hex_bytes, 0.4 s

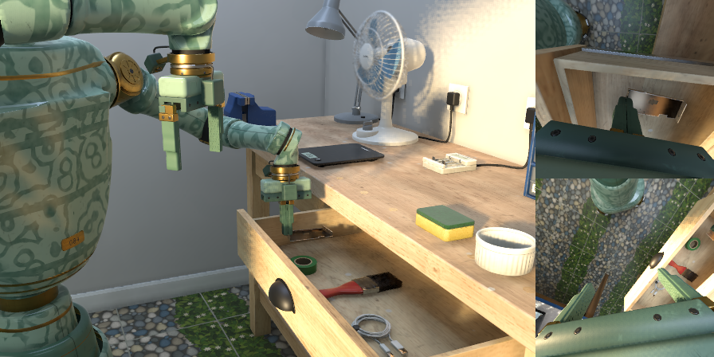R -113 202 795, 0 100 0, 42 0 91, 110. L 41 483 1151, 3 99 -17, 97 1 22, 0. Camera 548, 0 30 96, 100 1 0

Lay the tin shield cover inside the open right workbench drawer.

800800800800800800000867851A177FB7FE7E7FEF
